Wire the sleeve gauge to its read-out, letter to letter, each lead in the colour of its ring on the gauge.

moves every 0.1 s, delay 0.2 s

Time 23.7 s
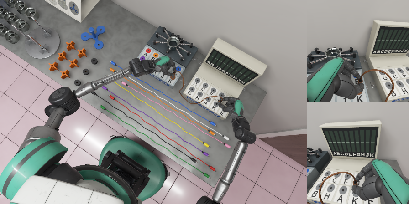C577 R584737307450575543566501575002t515535624i516559626m507545563r490543557l478542551e555711191 L526737344559575471457498410002t515465624i516441625m506455563r490457556l478459551e411703299

Rm500499502r500499501l501500501 Lm500501502r500500502l501500501
Rm500499503r500499502l501499502 L500500500m500501503r500501502l501501502
Lr500501502
hold
hold
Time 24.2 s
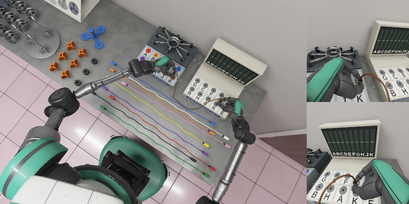C577 R584737307450575543566501575002t515535625i516559626m507544564r490542558l479541552e554711191 L526738344559575471457499410002t515465624i516441626m506456565r490458558l478459552e410703299

hold
R498507499500499500500 L499507499501500499500
R497514498499499499500 L498514498502500498500
R498514498 L498515498
R500509499 L500509500
R500506500 L500506500
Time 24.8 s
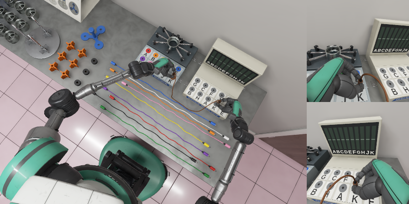C577 R583741306450576542566501575002t515535625i516559626m507544566r490542559l479541553e554712191 L526742343560575472457501410002t515465624i516441626m506456566r490458558l479460553e409705297

R499506500 L500506500
R499505499 L499505500
R500504499 L499504500
R500504500t501508497m500500501r500500501 L500504500t500494498i501507498r500500501l500500501
R500503500t501509497i501492498 Lt500493498i501508497r500499500l500499500
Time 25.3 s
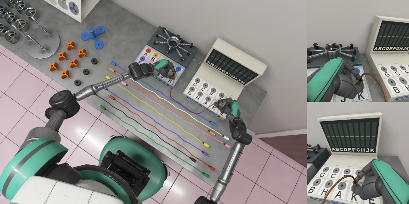C577 R583743306450576543566501575002t515535625i516559626m507544566r490542559l479541553e553713191 L526744343561574472457501410002t516465624i516441626m506456566r490458558l479460553e410706297

Rt501510497i502491498m500500499r500500499l500500499 Lt500492498i501509497m500500499r500499499l500499499
Rt501511497i502489497r499501498l500501499 Lt500490497i501510497m500499498r500499498
Rt501512496i502488496m500501498l500501498 Lt500489497i501510497l500499498
Rt501515495i502484494r500501498 Lt500486495i502514495l500500499
R500504500t502524490i504476489m500500499r500500499 L500504500t501477491i504522490
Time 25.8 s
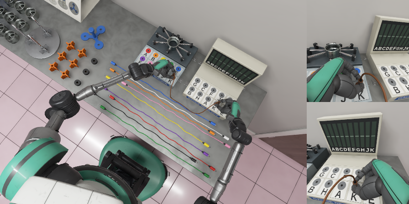C577 R583743306450576543566501575001t516535625i516559626m507544565r490542558l479541553e553713191 L526744344561574472457501410002t516465624i516441626m506455565r490457558l478459552e410706297

R500506500t503529487i505472487 L500506499t502473488i505527487m500500499
R499509500m500500499 L500510499r499500499
R499513499r500500499 L499514499t502473488
R499516499 L499518499m500500499
R499518499 L499518499
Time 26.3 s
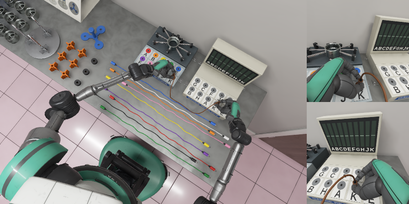C577 R583744306450575543566500575000t516536624i516558626m507545564r490543557l478541551e553713191 L526745343561574472457502410001t516464624i517442625m506455563r490457557l478459551e410706296

L500518498e500502500
R498516500i505472486
L500516499
hold
hold
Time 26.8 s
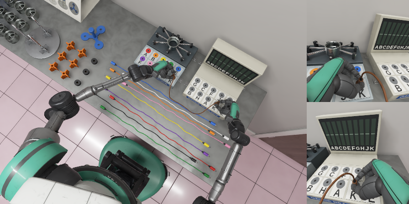C577 R583746306451575544566499575000t518537624i516558626m507545563r490543556l478541551e552714191 L525747343562574473457503410000t518463624i517441625m506455563r489457556l478459551e410706296

R499505500t500525489i504473488m500500499 L500505499t501477490i504526488
R499498500t499522491i503476490 L499499499t500480492i503523490r500499499l500499499
R499496500t499519492i503478491 L499497499t500482493i503521491
R499496499t500518493i503480492 L499497499t501483494i504519492
Rt500512496i500486495r500501499 Lt501484494i503518493l501500500
R499496499t500507498i500491497 Lt501488496i501513495
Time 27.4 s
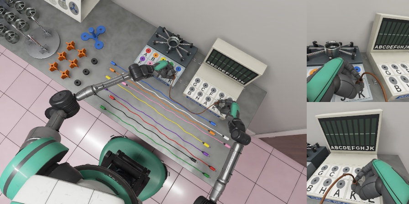C577 R583746306450576542566501575001t517537624i518559626m507545562r490543556l478541551e553714191 L526747343561574472457501410001t516464624i516441625m506455563r489457556l478458551e409706297

Rt500502499i499497499r500500499 Lt500496499i499505499l500500501
Rt501500500i501500500r500499500 Lt500501500i499500500l499500500
Rt501499500i501501500 Lt500501500i500499500
Rt501498500i501501500 Lt500502500i500499500
Rt501498500i501501500 Lt500502499i500499499l501500500
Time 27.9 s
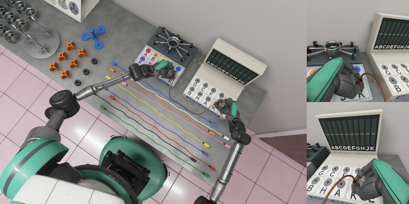C577 R583745306450576542566501575003t515535624i517561626m507545562r490543556l478541551e553714191 L526746343560575472457501410002t516465624i516439626m506455563r490457556l477458551e410706297

Rt501496500i500503499m500499502r500500502l500499501 Lt500503500i500498499
Rt499496500i498503499m500499506r500499504l501498503
Ri498501499m499500507l500498505
Ri498500500m499500506r500499506l500500504 Lt500502500m500500502r500501502l501502503
Rm500500506l500500503 Lm500502507r501503504l500501503
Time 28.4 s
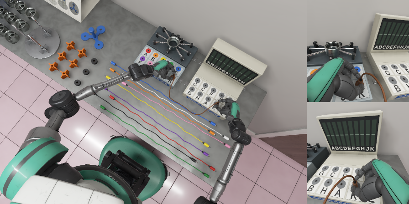C577 R583745306450576542566501575008t517531624i518564626m507544565r490542558l478540552e553713191 L525746343560575472457501410007t516468624i516436625m506455563r490457556l477458551e409706297

Ri499499500m500499504r500499505 Lt500501500i499500500m500501508r500502504l501501504
Rm500499503r500500502l500500502 Lm500501504r500502507l501501502
Rm500500502r500500502 Lm500500502l501502504
Rl500500502 Li500501500m500500502
R500499500 L499498500m500499503r500500502l501501503
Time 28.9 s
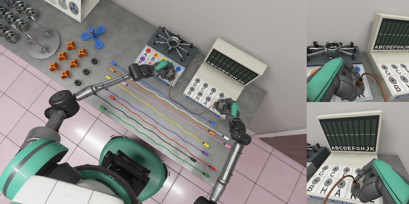C577 R583745306450576542566501575009t516530624i515564626m506543573r490540565l478540558e553713191 L525746343560575472457501410008t515470624i515436625m507457570r490460562l478460555e409706297

R501493498 L496489502m500500502r500500502
R503486497 L491478504501500501500m500500502l500500502
R504479496496499494500 L485468505504500506500m500500502
R504475495491498488500 L480465506507501513500
R503472494489498485500 L477465508508501517500
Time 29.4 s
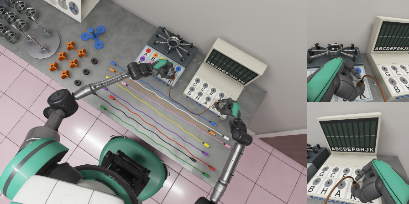C577 R583742305450576542566501575009t516530624i515564626m506544574r490541566l478540559e554713190 L524742344560575472457501410008t515470624i515436625m507457572r490460566l479461558e408705298

R502473494489499485500 L473468509509501517500
R502474493489499485500 L470472509509501517500
R501474492488498485500e513482503 L467476510509502518500
R500474491488498484500 L464481510509502518500
R498476489489499484500 L463485510509501517500e485480506
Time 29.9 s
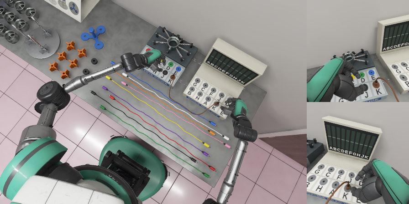C577 R586729301472593525564498577009t515530624i515564626m506544574r490541566l478540559e561704191 L509725349535592485456503410008t515470624i515436625m507456574r490460566l478461559e401693304

R495480486489499485500 L462491510509501517500e484482504
R492485483489498485500 L462494511509501517500
R489496483488498485500 L461499510509501517500
R486508484488498485500 L461502510509501517500
R486517487488498485500 L461506510509501518500
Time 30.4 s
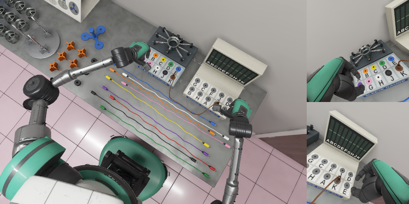C577 R585719294496600507561496579009t515530624i515564626m506544574r490541566l478540559e564699190 L490720354509600499453503412008t515470624i515436625m507456574r490460566l478461559e394686306

R487522490488498485500 L462510511509501518500
R489525494489499485500 L463514510509501517500
R490526496489499485500 L464518509509501517500
R491526496488499485500 L466523508509501517500
R492526497488498485500 L468526508509501517500
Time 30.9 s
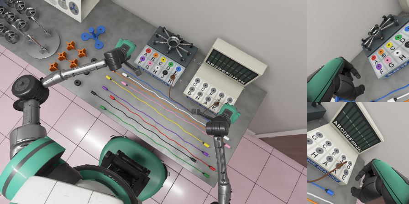C577 R580727287523596487558497581009t515530624i515564626m506544574r490541566l478540559e564700190 L469723360479597515451503413008t515470624i515436625m507456574r490460566l478461559e386683305

R494528498489498485500 L472530507509501517500
R495528499489498485500 L476534506509501517500
R496527499489499485500 L482536504509501517500e506510499
R496525500489499484500 L487536503510501517500e512512500
R497521501489498484500 L494531501510501517500
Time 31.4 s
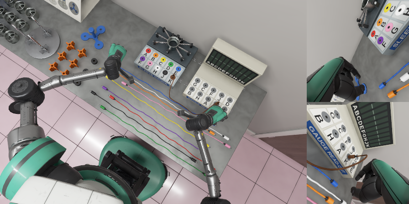C577 R577742285550580469555498583009t515530624i515564626m506544574r490541566l478540559e559705197 L451738365450580531448501415008t515470624i515436625m507456574r490460566l478461559e384686302

R498516501489498486500 L498526500509501516500
R499509500493499491500 L500515499505501510500
L500505499502500504500
hold
hold
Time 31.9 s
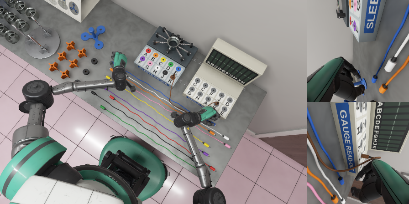C577 R577749285567562458553500585009t515530624i515564626m506544574r490541566l478540559e555707203 L448750366433562542447499415008t515470624i515436625m507456574r490460566l478461559e390692302

R500500500
hold
hold
R499512500500499500500e500501500 L500512499500502500500
R498523500 L500523498500503500500
R498526500500499501500 L500526497
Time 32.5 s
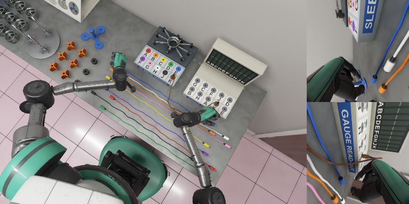C577 R577751285567562459553499585009t515530624i515564626m506544574r490541566l478540559e555707203 L448751366433561542446500416008t515470624i515436625m507456574r490460566l478461559e390692302

R499520500 L500520499
R499514500 L500514500
R499510499 L500509500
R500505500 L500505499
R500503500
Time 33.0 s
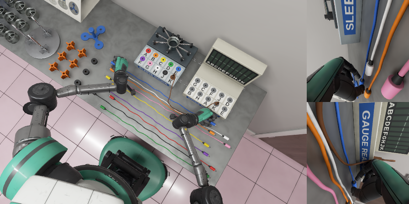C577 R576760285567562459552500585009t515530624i515564626m506544574r490541566l478540559e553709203 L448761365434561544445499417008t515470624i515436625m507456574r490460566l478461559e392695301

L500501500
hold
Lt500501501
Rt500503500i500497500 Lt500499500i500502500
Rt501505500i501495500 Lt500496500i500504500
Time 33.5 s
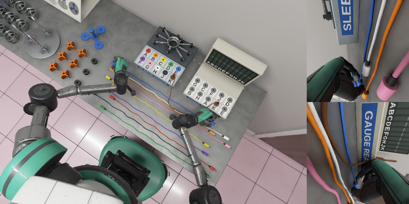C577 R576761285567562459552499585009t514530624i515563625m506544574r490541566l478540559e552710203 L448762365434561544445500417008t515469624i515437625m507456574r490460566l478461559e393696301

Lt500495500
Rt501505500i501493500 Li501505500
Rt500504500i501493499 Lt501496500i501506500
Rt500501500i501492499 Lt500501500i500504500
Rt500505499i501492498 Lt501496499i501505498r500500499
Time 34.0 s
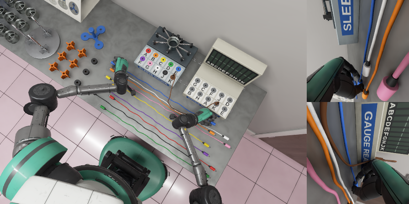C577 R576761286567562460552499585003t515534625i515561627m506544574r490541566l478540559e552710204 L448762365434561544445500417003t515466624i515439626m507456574r490460566l478461559e393696301

Rt501509497i502487496m500500497r500500498l501500498 Lt501492497i502509496m500500498r500500497l501499498
Rt502514496i503484495r500500497 Lt501487496i502512495m500500497
Rm500500497l501501497 Lt501488496i502511496r500500497l501499497
Ri503484495m500500497r500500497 Lt501489497m500500497r500500497
Rt501513496m500500497r500500497l500500498 Lm500500497r500500497l501500498
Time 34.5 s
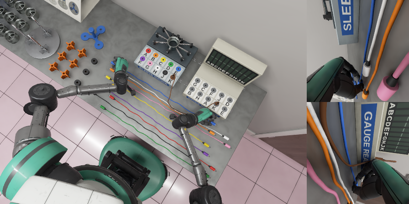C577 R576761286567562460552499585001t515536625i516559627m506544572r490541563l479540557e552710204 L448762365434561544445500417001t515465624i516441625m507456571r490460563l479460557e393696301

Rm500500497l500500498 Lm500500497r500500497l500500498
R500500498m500500497r500500497l500500498 L499498499499500499500
R498491495501500503500 L496487494498500497500m500500497r500499497l500500498
R494481491503500505500m500500497r500501497l500501498 L492475487497500494500t501491497i501509497l500499498
R487474482506501509500t501512496i501486495m500500497l500501498 L484469473495499491500t501495498i501506498m500500497r500499498l500499498e464478497
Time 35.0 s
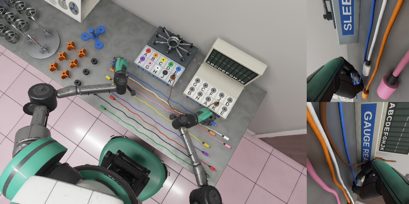C577 R576760285566563460552500585001t515535625i516559627m507544567r490540559l479540554e553710202 L448760364435563543445500417001t515464624i516441625m507456568r490460560l479460554e390695301

R480475473508502511500t501508498i501489497m500500497 L477472460493499488500t501494498i501507498m500500497r500499499e455474492
R476479467509502513500t501509497i501488496m500501498r499501499 L472477452492498487500t501492498i501508498r500499499l500499499e451472486
R474484465509502513500t501511497i502487496 L471482450492498486500t501490497i501509497m500499498l500499499e452470481
R474486465509502513500t501512496i502486495r499501499l500500499 L472480452492498486500t501489497i501510497r499499499
R474488465509502513500t501514496i502485495r500501499e509491463 L475476456491499487500
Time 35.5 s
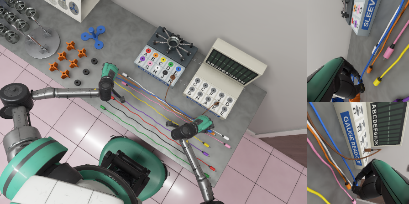C577 R567750274554578468553498585002t515534625i516558627m507545564r490542557l478541552e558708191 L439749347447577535446501416002t515465624i516441625m507456564r490458557l478459552e373686298

R475486465509502513500i503485495m500500499 L489466471491499487500r500499499
R476483467509502513500 L506458488491498486500i502511497r500499499
R482474475509502513500 L528460503492498486500
R491467485508502513500 L543469511492499487500t501491497i502509497l500500499
R505464501508502514500 L551478514491499487500t501495498i501506498
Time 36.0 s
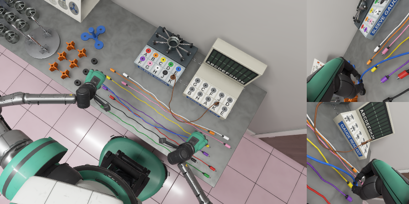C577 R553741256532593483556496582002t514535625i517558627m507545563r490543556l478541551e563701168 L437732332470593521449503414002t515464624i516441626m507455563r490457556l478458551e356668288

R517466514509502514500 L553482515491499486500t500496499i500504499m500501502r500500501l501501501
R525471524509501513500t503513496i501486495 L554486515492499486500r500501502l501501502
R528476527509501513500t502510497i500490496 L554488515493499486500t501494498i501506498m499501502e536514521
R529480529510502513500t502508498i500492497m500500502r500500501l501500501 L554490514493499486500t501493498i501507497
R531483529510502513500t502509497i501491497e503496506 L554492514493499486500t501492498i501509497m500499500r500500499
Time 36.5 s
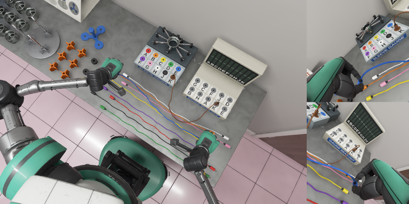C577 R558727262512599495559497581002t514534625i516558627m507545563r490543556l478541551e567693164 L462724338490599508450502413002t515465624i516440626m507456565r490458557l478459552e368676297

R531488530510502513500t502511497i502489497e502500509 L555495514492498485500t501491497i501509497m500499499r500499499l500499499
R532491531510501512500i502488496 L555497515492498485500t501489497i501510497m500499498r500499498
R532496531510501512500t501513496i502486495m500500499r500500499 L555500515493499486500
R533499531510502512500t502514496i502485495l500500499 L555502515493499486500i502511497l500500499
R532505531510502512500 L554505515493498486500
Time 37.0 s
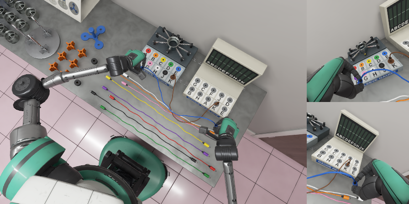C577 R573720278489599512561498579002t515534625i516558626m507545564r490543557l479541552e568693168 L491721345514599493453501412002t515464624i516441625m506455564r490457557l478458552e388683305

R532510530509502512500m500500499 L554509515493498485500
R530518528509502512500 L553515515493498485500
R527524526510502512500 L550521514493498486500
R521531519510502512500 L543528512493498486500
R515534513510502512500 L534534510493498486500
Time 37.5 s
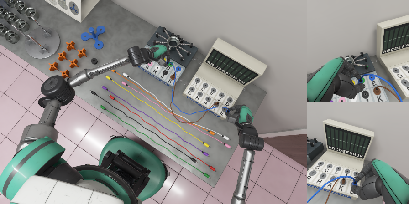C577 R589726295465589529564500577002t515534625i516558626m507545563r490542556l478541551e565700182 L522726353540589480455500411001t515465624i516441626m506455563r490457556l478458551e414691306

R509533506509501512500 L520535507493498486500
R504527502509502512500 L509531504493498486500e508514491
R502515499 L501520503496499491500
R500506499502501502500
Rt501511497i502489497
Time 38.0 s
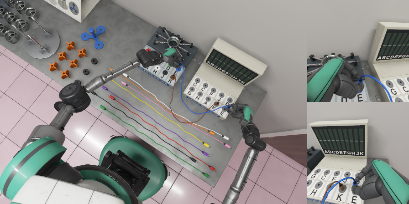C577 R593739300450575543566501575002t515534625i516558626m507545563r490542556l478541551e561705186 L534739355558576471457498410001t515465624i516441626m506455563r490457556l478458551e424696302

Rt501508498i501492498m500500501l500500501 Lt502493498i501507498
Rm500499502r500500501 Lt502496499i500504499m500500501r500500501l501500501
Rm500499503r500500502l500499502 Lm500501502r500501502l501501502
Lm500501503
Lr500501502
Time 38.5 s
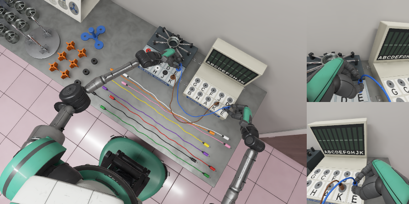C577 R594739299450575543566501575002t515534625i516558627m507544564r490542557l478541552e560706186 L533740356559575471457499410002t515465624i516440626m506455564r490457557l478458551e424697301

hold
hold
hold
R499502501501500500500 L499503499502499498500
R499505501502499500500m500500501r500499501l501500501 L498505498503499496500
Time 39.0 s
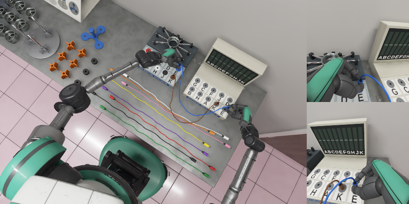C577 R593739299450575543566501575002t515534625i516558627m507544566r490542558l478540553e560706186 L533740356559575471457499410002t516465624i516440626m506456566r490458559l479459553e424697301

R499507501 L498507498503499496500
R499506500501500500500 L500505500
R500506500 L500506500500500500500
R500506499 L501505499
R500505499 L500504499
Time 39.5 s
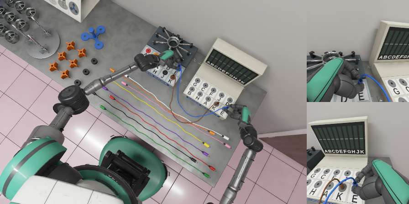C577 R593742300450574544566500575002t515534625i516558627m507544567r490541559l479540554e559707187 L533743356562574474458504409002t516465624i516440626m506456566r490458559l479459553e422700300

R500505499 L499505499t500495498i501505498m500500501l500500501
Rt501510497i502490497 L499505500t499494498i501506498
Rt500511497m500500499r500501499l500500499 Lt499493498i501507498m500500499l501500500
R499504501t500512496i502488496m500501498r500501498l500501498 Lt499492498i501508498r500499498l500500499
Rt500513496i502487495m500500497 Lt499491497i501509497m500500497l500499498
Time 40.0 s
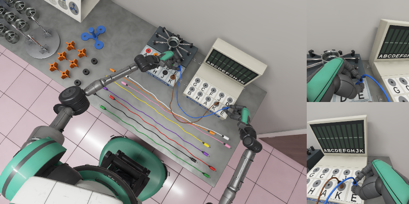C577 R593743300450574545566499575002t516534625i516558627m507544567r490541559l479540554e559708187 L533744355563574474458504409001t516465624i516441625m506456567r490458559l478459554e422700300

Rt500517494i502483493m500500498r499501498 Lt499489496i501511496m500499498
Rt502525490i504476489 Lm500499498r499499498
Rt502530488i505472487 Lt499489497l500500499
R499505500m500501499l500500499 Lt499490497
R499506500t502529487i505471486r500500499
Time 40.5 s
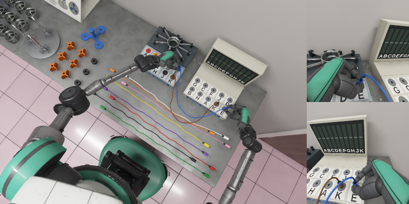C577 R593743300450574545566499575001t516535625i516557626m507544564r490543557l478541552e559708187 L533744355563574474458504409001t516465624i516441625m506455564r490457557l478458552e422700300

hold
L500503501
hold
hold
R499506500 L500505501t500482494i503517494r500500501
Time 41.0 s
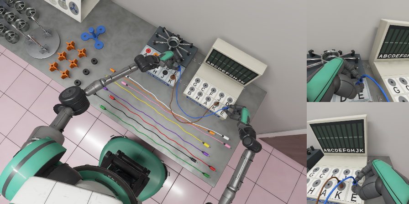C577 R593743300450574545566499575001t516535624i516557626m507545563r490543556l478541551e559708187 L533744355563574474458504409002t516465624i516441625m506455563r489457556l478458551e422700300

R499506501t502530487i505470485m500500499 L500507502t502474489i505525489
R499507500 L500511501t501473488i505525488
R499509500 L499515500i505526488r500500499
R499511500 L499518500
R499511501 L499519500
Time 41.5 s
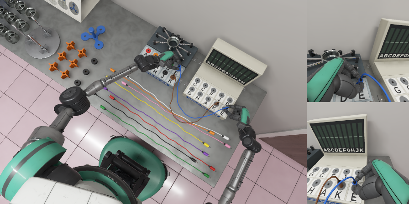C577 R593744299450574545566499575001t516536624i517557626m507545563r490543556l478541551e559708187 L533745355563573474458504409000t517464624i516442625m506455563r490457557l478458551e423700299

R499511501 L499519499
Lt500475489i505527487
hold
hold
hold
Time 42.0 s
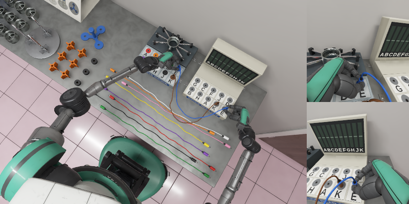C577 R593744299450574546566498575001t516536624i517557626m507545562r490543556l478541551e558708187 L533747355564573475458505409000t519463623i516441625m506455563r490457556l478459551e423701299

hold
R499504501 L500506499
R499499501t501523491i503477490 L500500499
R499499501t501508498i501492498 L500500500
R499499501t501500500i500501500
